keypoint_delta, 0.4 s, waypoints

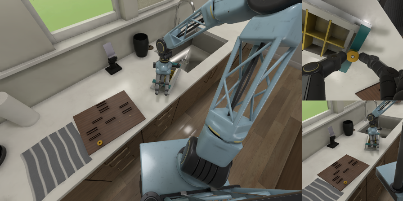R 75 659 609, -2 100 0, -7 0 -100, 25, tips 0 -25 176, 30 120 161, 0 23 178, -30 119 162. Camera 1676, 0 83 56, 100 0 0

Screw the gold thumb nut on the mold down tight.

R499500499522499478481499529t500504498i500487509m500492497r500488508
